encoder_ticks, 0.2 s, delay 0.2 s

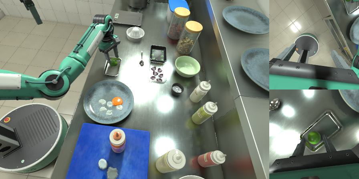R joints 64 24 -57 64 45 -102 105, 747 -269 46, 5 -24 -97, -97 -24 1, 53. L joints 103 6 -82 93 103 -98 89, 493 -91 304, 0 0 -100, 0 -100 0, 110. Torso joints 706. Camera 435 -794 672, 38 38 -84, 78 -62 7
2773,2316,1404,2780,2558,883,3244,53,3218,2121,1112,3110,3222,930,3057,110,706

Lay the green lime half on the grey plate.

2760,2311,1401,2761,2547,909,3238,53,3218,2121,1112,3110,3222,930,3057,110,706
